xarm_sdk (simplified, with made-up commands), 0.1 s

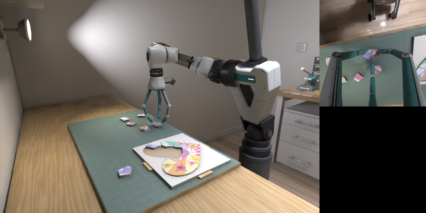R 497 -164 853, 0 0 -100, 57 82 0, 50, tips 0 -31 199, 28 16 199, -27 15 199. Base. Camera 850 628 1169, -40 -87 -28, -90 43 -3
arm.set_servo_cartesian([497.2, -163.9, 852.5, -179.8, 0.1, 145.3])
arm.set_gripper_position(244)
arm.move_thumb(0.0, -31.3, 199.3)
arm.move_index(27.7, 15.8, 199.0)
arm.move_middle(-27.1, 15.5, 199.2)
base.move(0.0, 0.0, 0.0)

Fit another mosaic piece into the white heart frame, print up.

arm.set_servo_cartesian([497.4, -163.7, 835.3, -179.9, 0.1, 145.2])
arm.set_gripper_position(245)
arm.move_index(27.9, 15.8, 199.0)
arm.move_middle(-27.3, 15.5, 199.2)
base.move(0.0, -0.2, 0.0)
